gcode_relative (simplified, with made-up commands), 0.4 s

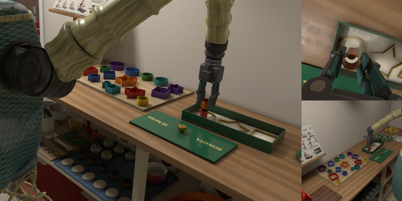R 621 -528 83, 0 0 -100, -18 -98 0, 38. Base. Camera -546 -835 533, 84 40 -37, 46 -88 9

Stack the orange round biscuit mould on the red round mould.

G91 G1 X-1.1 Y-0.2 Z-13.9 A0.0 B0.0 C0.0 S32.2
